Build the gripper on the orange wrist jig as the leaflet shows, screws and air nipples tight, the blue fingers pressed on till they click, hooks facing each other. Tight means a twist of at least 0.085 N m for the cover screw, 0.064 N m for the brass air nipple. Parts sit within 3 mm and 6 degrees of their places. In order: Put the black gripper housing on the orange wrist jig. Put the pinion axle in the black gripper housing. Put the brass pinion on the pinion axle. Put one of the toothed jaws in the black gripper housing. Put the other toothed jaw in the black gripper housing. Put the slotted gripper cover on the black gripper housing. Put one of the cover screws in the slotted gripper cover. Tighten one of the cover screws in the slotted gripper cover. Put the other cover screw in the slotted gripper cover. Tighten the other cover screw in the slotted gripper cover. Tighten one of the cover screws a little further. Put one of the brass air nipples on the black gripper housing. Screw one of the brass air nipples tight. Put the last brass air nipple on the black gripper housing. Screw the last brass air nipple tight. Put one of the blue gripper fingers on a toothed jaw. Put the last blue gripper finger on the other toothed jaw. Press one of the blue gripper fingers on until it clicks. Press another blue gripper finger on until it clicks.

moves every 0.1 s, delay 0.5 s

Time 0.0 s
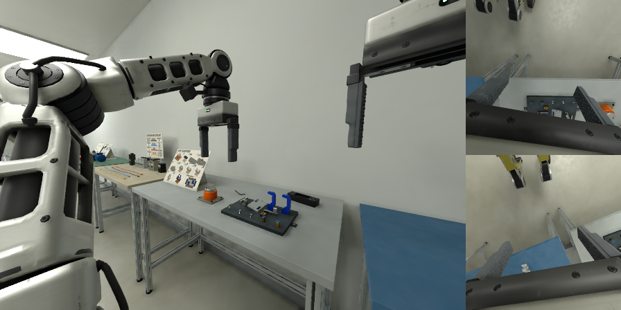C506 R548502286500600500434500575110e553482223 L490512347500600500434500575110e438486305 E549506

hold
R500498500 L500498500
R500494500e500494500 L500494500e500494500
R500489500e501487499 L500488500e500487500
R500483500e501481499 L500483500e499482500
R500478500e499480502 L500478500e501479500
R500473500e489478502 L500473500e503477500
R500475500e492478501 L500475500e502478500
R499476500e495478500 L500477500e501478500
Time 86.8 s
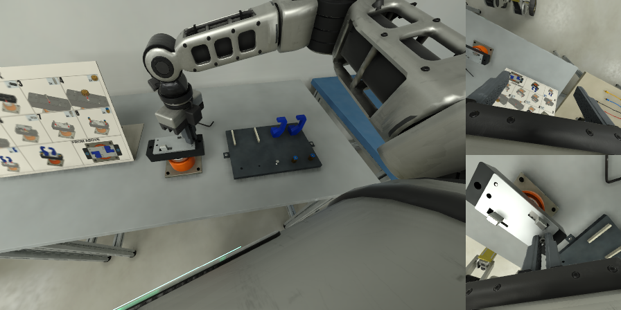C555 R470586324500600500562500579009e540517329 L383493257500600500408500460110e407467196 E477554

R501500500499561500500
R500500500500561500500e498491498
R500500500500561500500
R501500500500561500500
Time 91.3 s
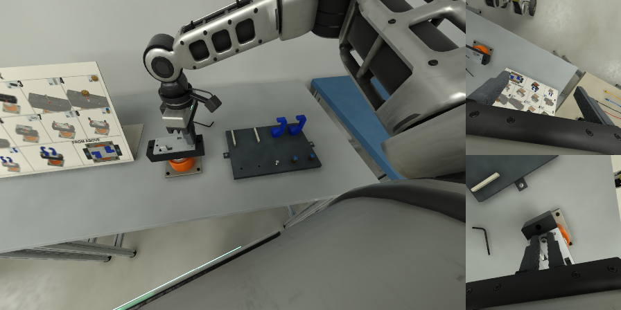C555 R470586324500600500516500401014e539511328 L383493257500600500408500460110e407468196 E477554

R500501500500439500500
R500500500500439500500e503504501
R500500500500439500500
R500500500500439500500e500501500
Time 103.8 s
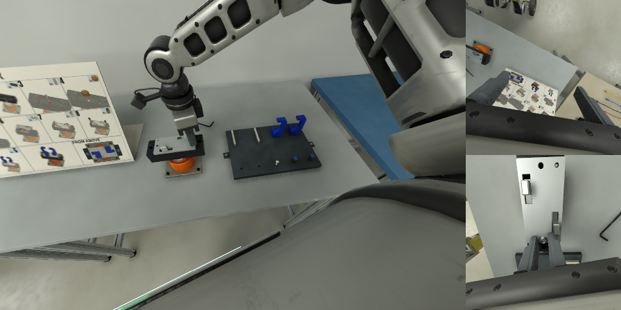C555 R470586324500600500461500592014e535499324 L383493257500600500408500460110e407468196 E477554

R501500500500439500500
R500500500500439500500
R500500500500439500500e502509503
R500501500500439500500
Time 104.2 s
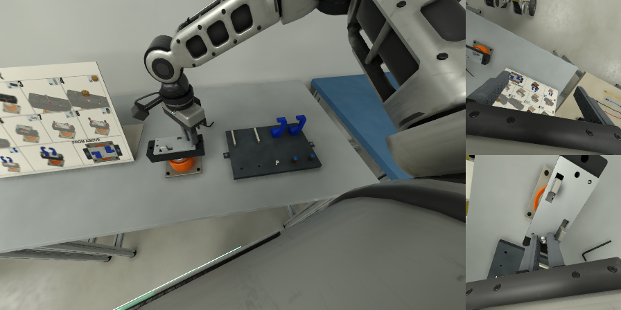C555 R470586324500600500412500548014e537504326 L383493257500600500408500460110e407468196 E477554

R500500500500439500500e502507502
R500500500500439500500
R500499501500439500500e502507502
R500501500500439500500
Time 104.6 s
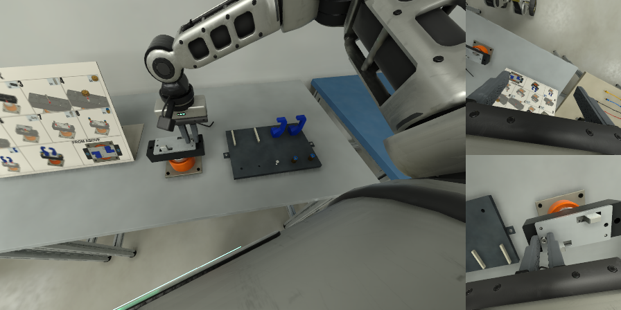C555 R470586324500600500408500462014e538508327 L383493257500600500408500460110e407468196 E477554

R500501500500439500500e500505501
R500500500500439500500
R499499500500439500500
R500500500500439500500e501505501
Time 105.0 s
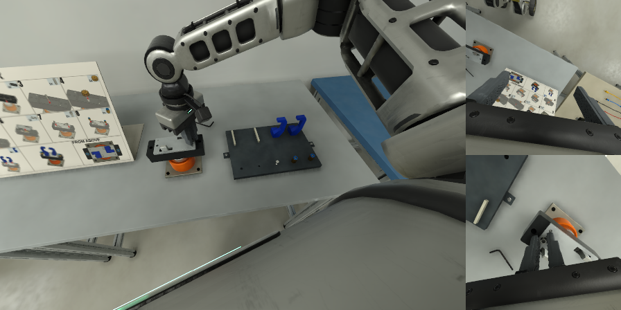C555 R470586324500600500472500404014e539511328 L383493257500600500408500460110e407467196 E477554

R500500500501439500500
R500500500500439500500e502504501
R500501500500439500500
R500500501500439500500e503504501
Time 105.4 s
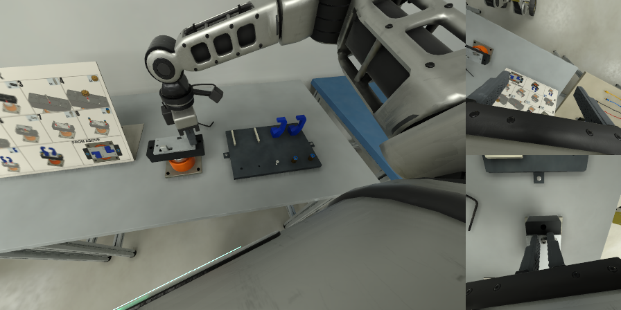C555 R470586324500600500557500418014e540514329 L382493257500600500408500460110e407468196 E477554

R500500500500439500500
R500500500500439500500e500501500
R500500500500439500500
R500499499500439500500
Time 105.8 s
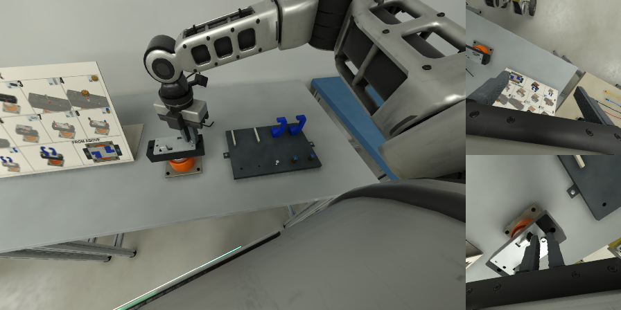C555 R470586324500600500600500505014e540516329 L383493257500600500408500460110e407468196 E477554

R500500499500443500500e502505501
R500501500500464500500
R500501500500486500500
R500500500
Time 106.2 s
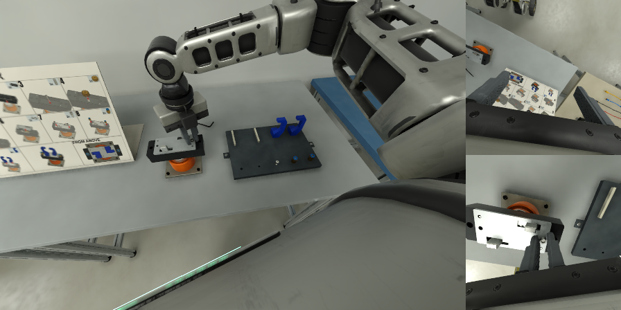C555 R470586325500600500567500574014e541517329 L382493257500600500408500460110e407468196 E477554

hold
R500500500500501500486
R500500500
hold
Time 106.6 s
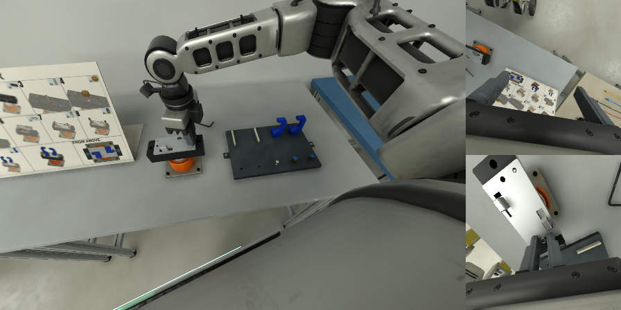C555 R470587324500600500508500600014e541519330 L383493257500600500408500460110e407468196 E477554

hold
R500500500500504500500
R500500500500525500500e501498500
R500500500500547500500
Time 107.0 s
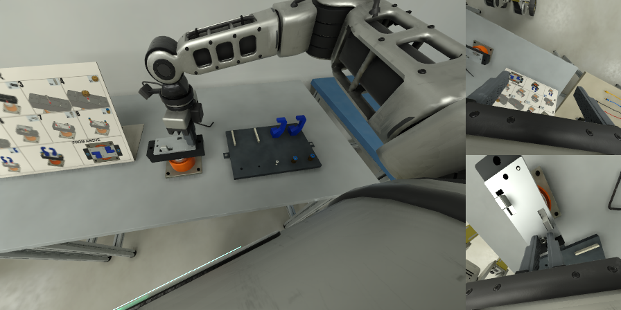C555 R470587324500600500508500600009e541519330 L383493257500600500408500460110e407468196 E477554

R500500500500558500500e499494499
R500500500500561500500
R500500501500561500500
R500500501500561500500e499495499
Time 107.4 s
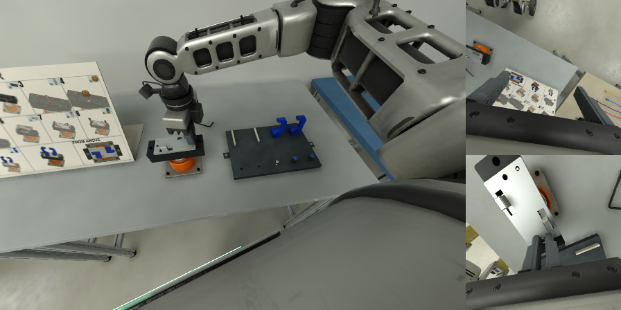C555 R470587324500600500514500599009e541519330 L383493257500600500408500460110e407467196 E477554

R500500501500561500500
R500500501500561500500e499493499
R500500501500561500500
R500500501500561500500
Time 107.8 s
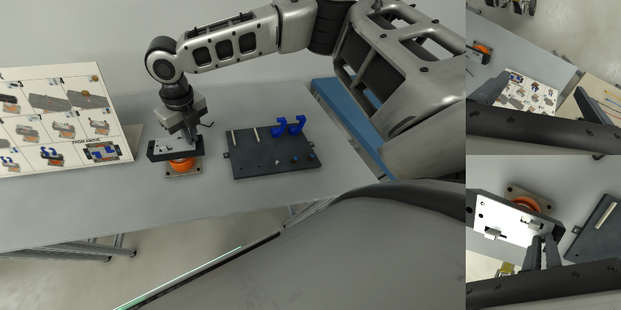C555 R470586324500600500584500555009e541517330 L382493257500600500408500460110e407468196 E477554

R500500501500561499500e497493498
R500500501500561499500
R500500500501561499500
R501500500501561500500e499494499
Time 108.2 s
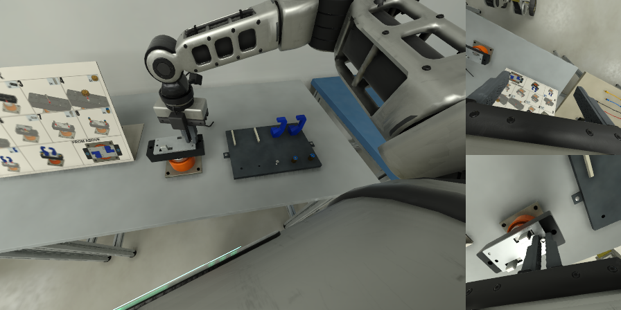C555 R470587324500600500595500470009e540515329 L383493257500600500408500460110e407468196 E477554

R501500500500561500500
R500500500500561500500e498492498
R500500500500561500500
R500500500500561500500e498490497
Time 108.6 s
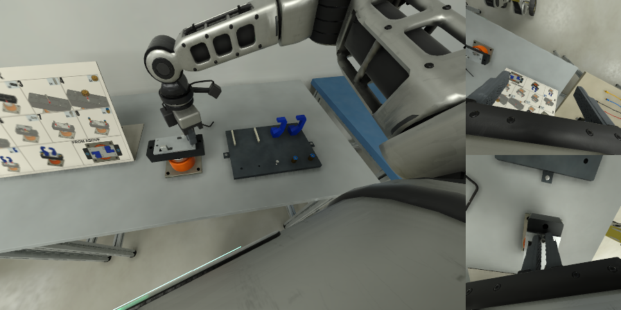C555 R470586324500600500525500403009e539512329 L383493257500600500408500460110e407467196 E477554

R500500500500561500500
R500500500500561500500
R500500500500561500500e497491497
R500500500500561500500
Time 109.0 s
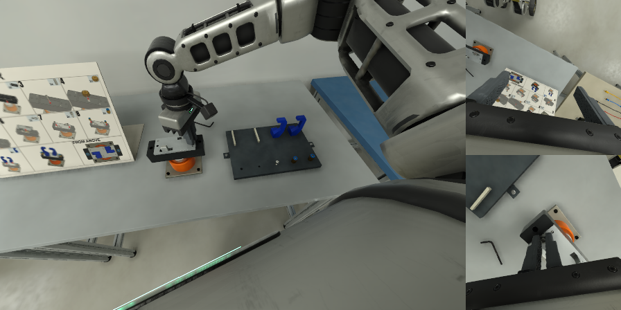C555 R470587324500600500450500414009e539510328 L382493257500600500408500460110e407468196 E477554

R500500500500561500500e496489496
R500500500500561500500
R500500500500561500500e496489495
R500500500500557500500
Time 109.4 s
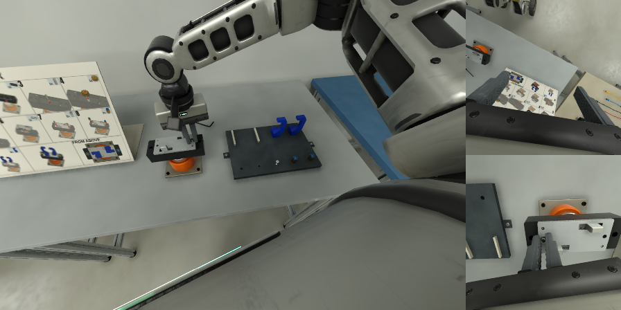C555 R470586324500600500401500486009e537506327 L383493257500600500408500460110e407467196 E477554

R500500500500537500500
hold
hold
hold
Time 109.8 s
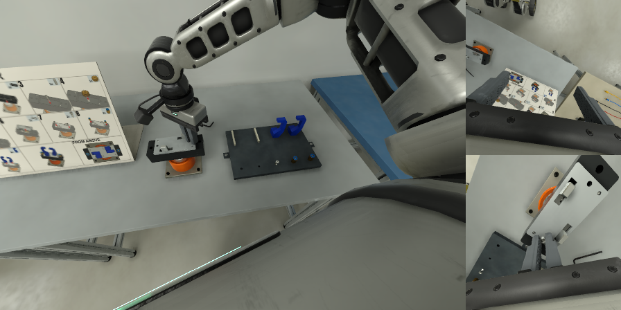C555 R470587324500600500427500568009e536502325 L383493257500600500408500460110e407468196 E477554

R500500500500500500510
R500500500500500500505
hold
hold
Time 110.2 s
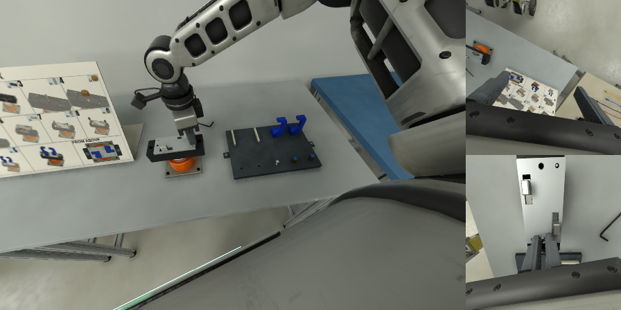C555 R470586324500600500463500593009e535500324 L383493257500600500408500460110e407467196 E477554

R500500500500487500500
R500500500500463500500e502506503
R500500500500446500500
R500500500500441500500e504509504
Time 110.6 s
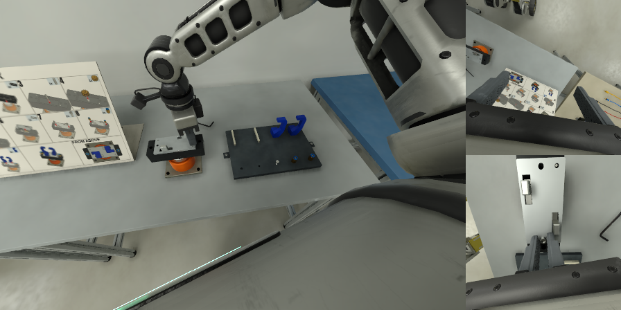C555 R470586324500600500463500593014e535500324 L383493257500600500408500460110e407467196 E477554

R500501500500440500500
R500500500500440500500
R500500500500440500500e503508503
R500501500500440500500
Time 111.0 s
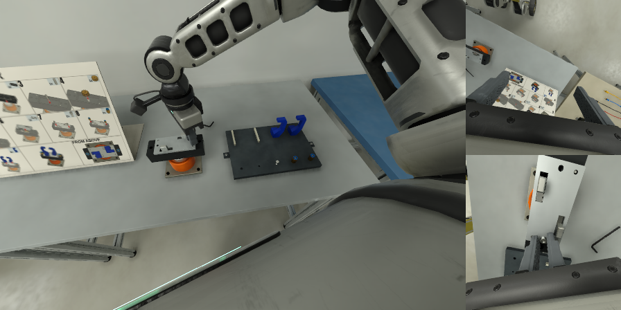C555 R470586324500600500426500567014e536503325 L383493257500600500408500460110e407468196 E477554

R500500500500440500500
R500500500500440500500e502507502
R500501500500440500500
R500500500500440500500
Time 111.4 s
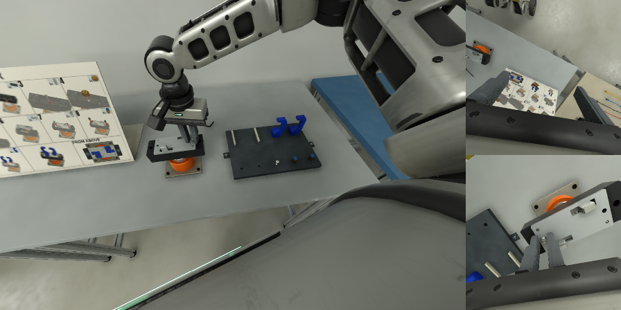C555 R470587324500600500401500485014e538507327 L383493257500600500408500460110e407468196 E477554

R500500500500440500500e500505501
R500500500500440500500
R500500500500453500500
R500500500500476500500
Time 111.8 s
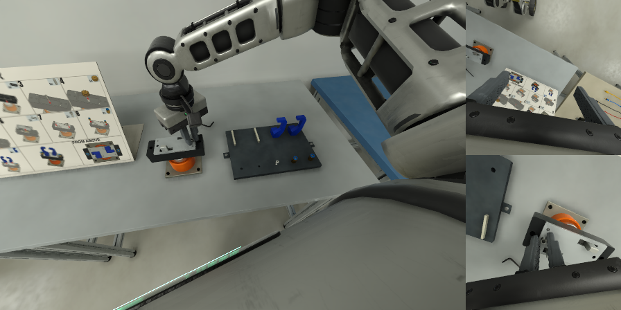C555 R470587324500600500448500414014e539510328 L382493257500600500408500460110e407468196 E477554

hold
hold
hold
hold
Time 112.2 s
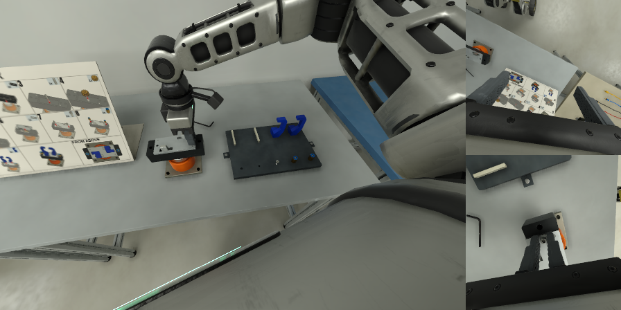C555 R470586324500600500527500404014e540513329 L383493257500600500408500460110e407467196 E477554

R500500500500500500486
hold
hold
hold
R500500500500513500500
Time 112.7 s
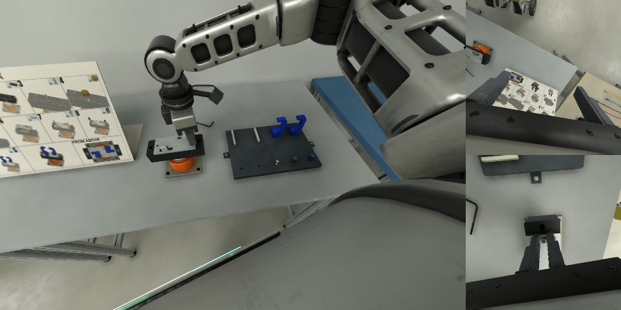C555 R470586324500600500532500405014e540513329 L383493257500600500408500460110e407467196 E477554

R500500500500537500500e499495499
R500500500500554500500
R500500500500559500500e497492498
R500500500500560500500
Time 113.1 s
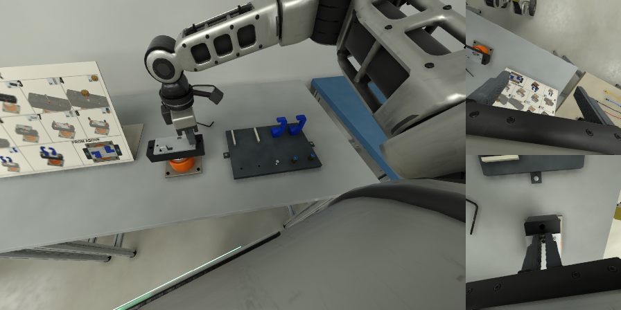C555 R470586324500600500533500405009e540513329 L383493257500600500408500460110e407467196 E477554

R500500500500560500500e497493498
R500500500500560500500
R500500500500560500500e497491497
R500500500500560500500
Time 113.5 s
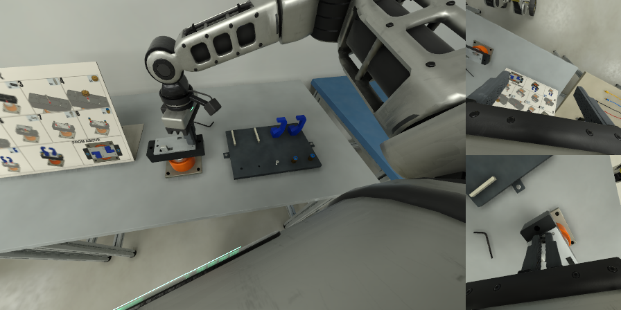C555 R470587324500600500456500410009e539511328 L383493257500600500408500460110e407468196 E477554

R500500500500560500500e497491497
R500500500500560500500
R500500500500560500500e496489496
R500500500500561500500
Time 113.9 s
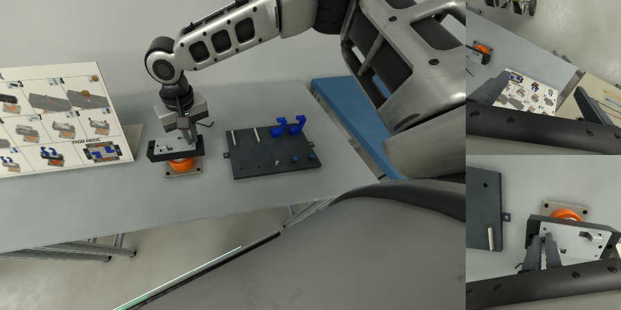C555 R470587324500600500406500466009e538508327 L382493257500600500408500460110e407468196 E477554

R500500500500561500500e495489495
R500500501500547500500
R500500501500523500500
hold
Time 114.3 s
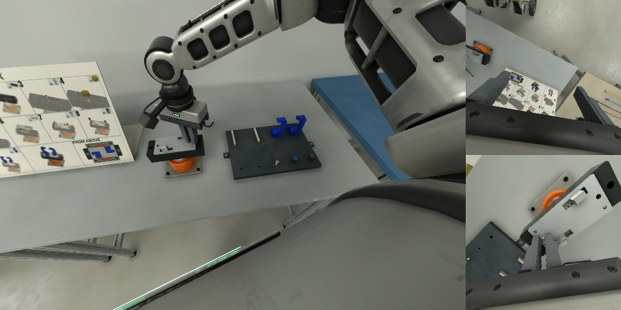C555 R470587324500600500414500551009e537504326 L383493257500600500408500460110e407468196 E477554

hold
R500500500500500500510
R500500500500500500505
R501499500
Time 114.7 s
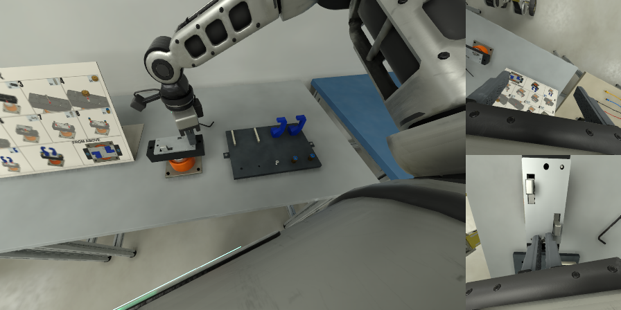C555 R470587324500600500462500592009e535501324 L382493257500600500408500460110e407468196 E477554

R506488500500497500500
R513479499500492500500
R528484498500477500500e530490500
R542497497500462500500e541497502
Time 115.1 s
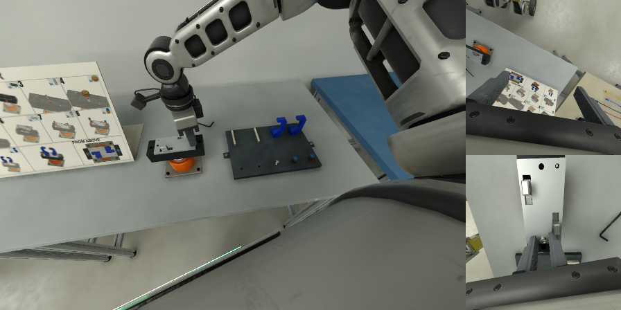C555 R470587324500600500463500593019e535501324 L383493257500600500408500460110e407468196 E477554

R548508497500453500500e546505503
R548512496500449500500e546511502
R547514496500447499500e545513500
R547515497500447499500e545513496
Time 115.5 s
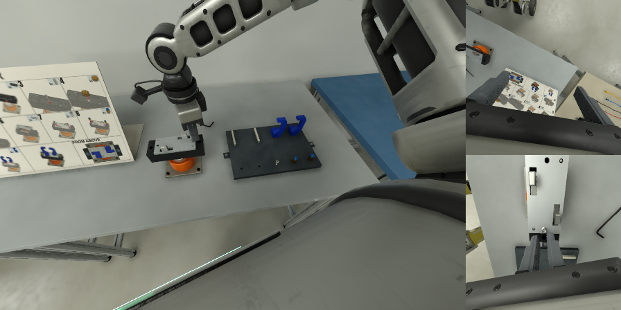C555 R479581324500600500442500581014e543497324 L383493257500600500408500460110e407468196 E477554

R547515497499448499500e546516493
R547514496499448499500e550524490
R547514496500447500500e553530485
R547515497500448500500e550529480
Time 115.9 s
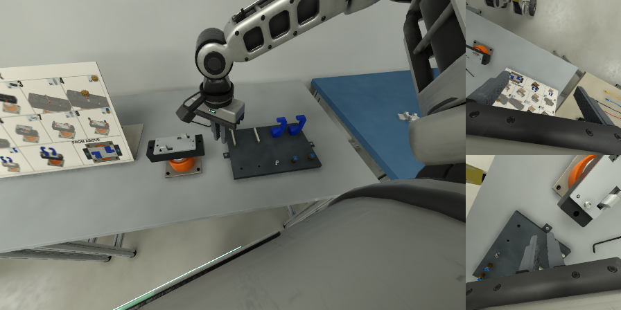C555 R496585323499600500404499529014e563501325 L383493257500600500408500460110e407468196 E477554

R546518497500450499500e546530476
R543520497500454499500e541527473
R533522497500467500500e530520477
R521521498500482500500e516515486
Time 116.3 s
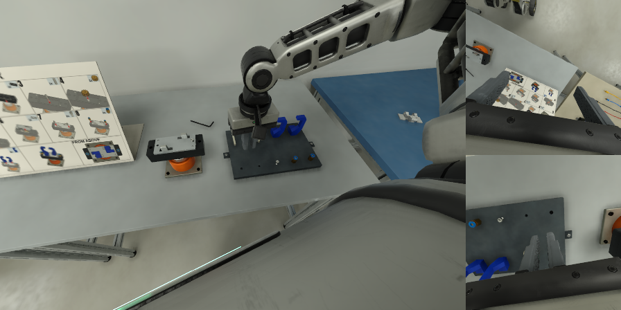C555 R517591322499600500411499454014e584510321 L383493257500600500408500460110e407467196 E477554

R510513499500493499500e508509494
hold
hold
hold
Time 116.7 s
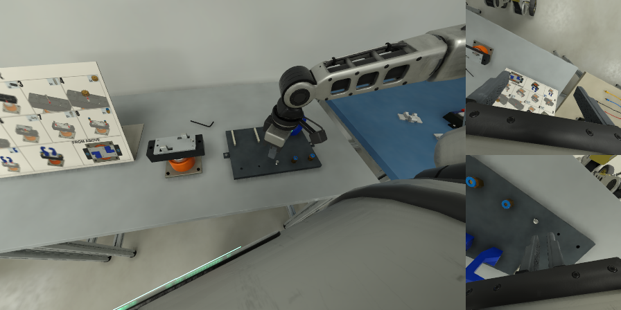C555 R534599321500600500455499411014e602521310 L382493257500600500408500460110e407468196 E477554

hold
R500507500500500500508
R500513500
R500514500
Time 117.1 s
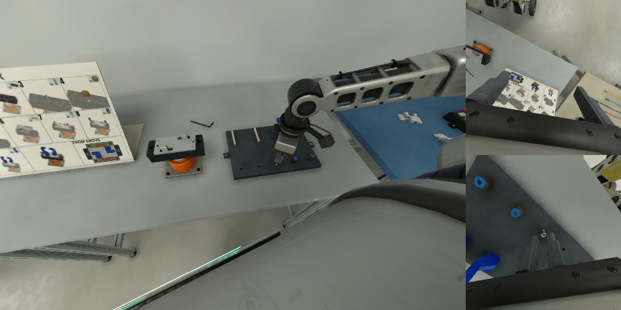C555 R537603320500600500461500408014e604524309 L383493257500600500408500460110e407468196 E477554

R499511500
R500506499
R500502500
hold
hold
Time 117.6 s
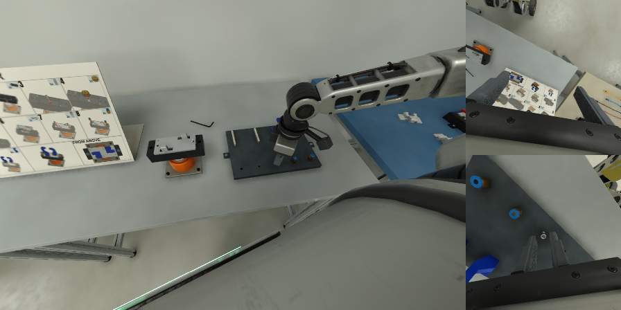C555 R537606320500600500461500408022e603525310 L383493257500600500408500460110e407468196 E477554

R500500500500500500478
hold
hold
hold
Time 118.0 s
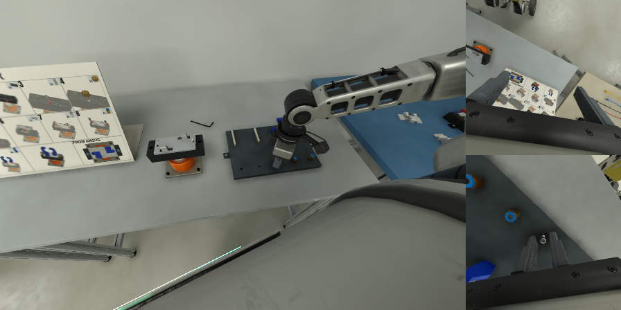C555 R537609320500600500461500408022e602526310 L383493257500600500408500460110e407468196 E477554

R498492500500499500500
R496480500500498500500
R486470500500489500500
R470468500500475500500
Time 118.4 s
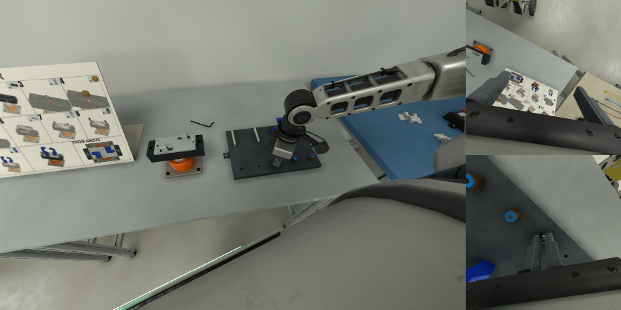C555 R537609320500600500461500408009e602526310 L383493257500600500408500460110e407468196 E477554

R456471501500461500500e462479529
R450476501500451500500
R448480501500445500500
R448483501500443500500
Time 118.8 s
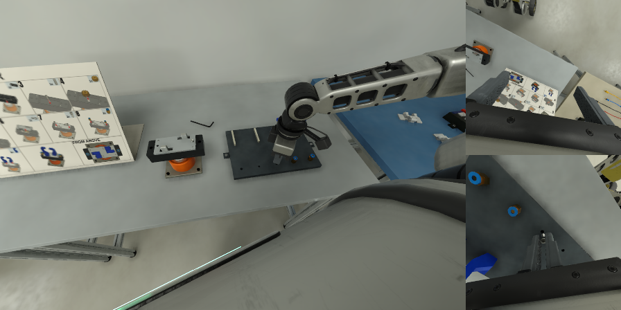C555 R534601320500600500467500406009e602524311 L383493257500600500408500460110e407468196 E477554

R448483501500443501500e450488517
R448483500500444501500e451490513
R448482501500443501500e451492509
R448483501500443500500e450494506
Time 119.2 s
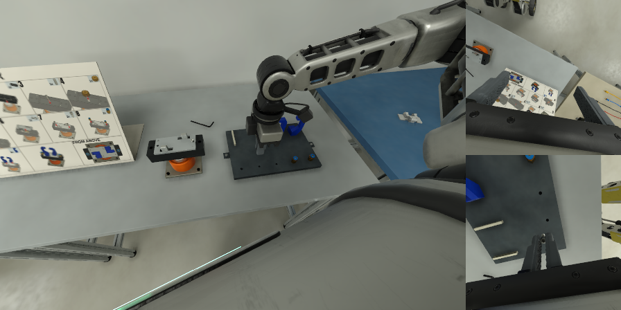C555 R514590320501600500534500406009e583516323 L383493257500600500408500460110e407468196 E477554

R448483501500443500500
R447483500500443501500
R448483500500443501500
R448483501500443501500e452500493
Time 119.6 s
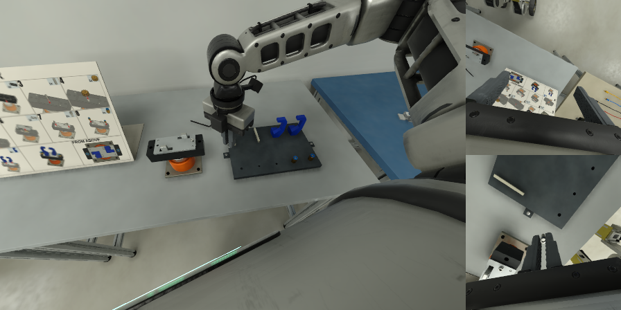C555 R492583320500600500593500462009e561512329 L383493257500600500408500460110e407468196 E477554

R447489501500445500500e451501489
R447499501501449501500e450509487
R457512500500460501500e460515488
R475523501500476501500e476517493
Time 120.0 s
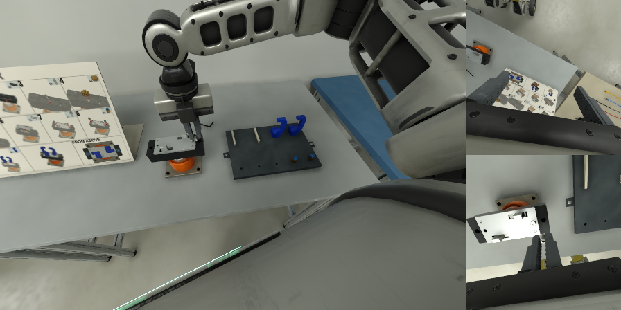C555 R467574320500600500585500552009e540512329 L383493257500600500408500460110e407467196 E477554

R490523502501489501500e489512497
R498513501e498507500
Re501502501
hold
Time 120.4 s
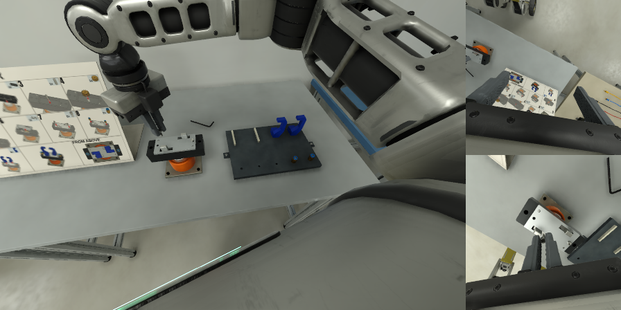C555 R447576320500600499535501594009e520515323 L383493257500600500408500460110e407468196 E477554

hold
R500503500500491500500
R500506499500482500500
R500508499500486500500
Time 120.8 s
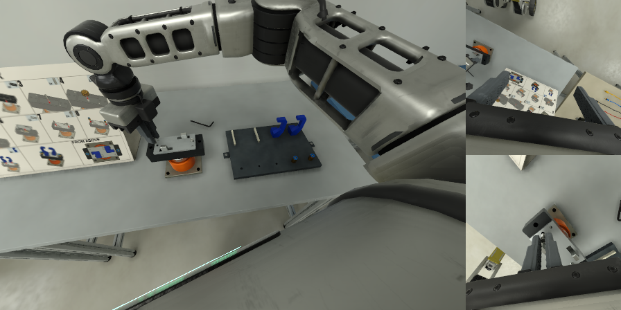C555 R445581320499600500530500595009e517519322 L383493257500600500408500460110e407468196 E477554

R500509500
R500510500
R500509500
R500505500
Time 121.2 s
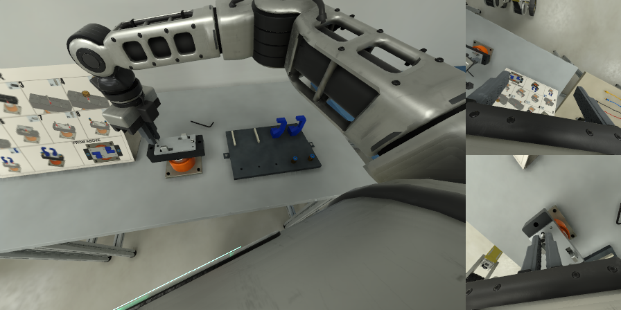C555 R445582320500600500518500598009e517520323 L383494257500600500408500460110e407468196 E477554

R500502500
hold
hold
R500501500500525500500e498496499
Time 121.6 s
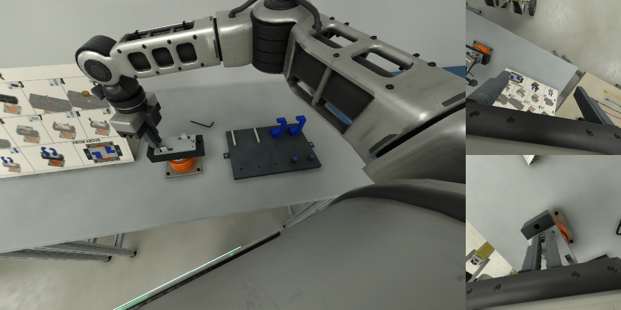C555 R445586320499600500513500599009e517522323 L383494257500600500408500460110e407468196 E477554

R500501500500550500500
R500501501500560500500
R500501501500561500500e498495499
R500501501500561500500
R500501501500561500500
